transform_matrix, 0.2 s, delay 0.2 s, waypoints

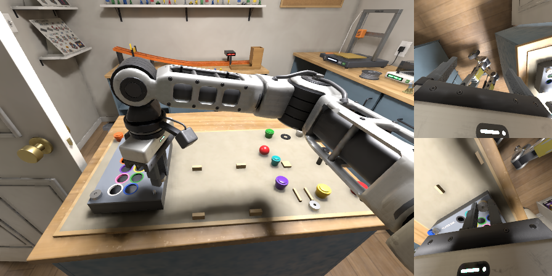R 405 -18 122, 0 -1 -100, -82 57 0, 22. L 250 360 194, 0 0 -100, 71 -70 0, 110. Base. Camera 122 -29 418, 76 -27 -59, -34 -94 0
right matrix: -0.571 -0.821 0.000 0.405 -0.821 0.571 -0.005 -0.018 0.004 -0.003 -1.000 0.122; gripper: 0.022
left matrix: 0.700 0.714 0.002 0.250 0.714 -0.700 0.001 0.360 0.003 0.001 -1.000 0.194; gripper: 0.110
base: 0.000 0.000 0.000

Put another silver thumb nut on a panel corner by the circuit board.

right matrix: -0.397 -0.918 0.003 0.414 -0.918 0.397 -0.003 0.002 0.002 -0.004 -1.000 0.111; gripper: 0.015
left matrix: 0.701 0.713 0.003 0.250 0.713 -0.701 0.001 0.360 0.002 0.002 -1.000 0.195
base: 0.000 0.000 -0.001
